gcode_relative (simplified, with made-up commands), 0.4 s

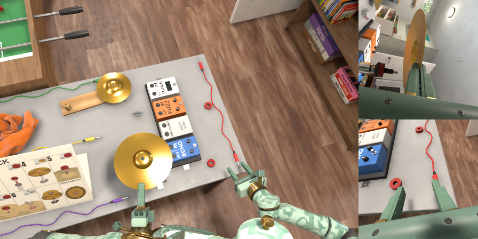R 419 -63 73, 69 44 -57, 54 -84 0, 50. L 263 281 196, 96 18 22, -23 5 97, 1. Base. Camera 117 215 1204, 38 -2 -93, 17 -98 8

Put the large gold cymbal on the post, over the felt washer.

T2 G91 G1 X-24.6 Y-37.7 Z-1.2 A2.7 B1.0 C-5.1 S0.0
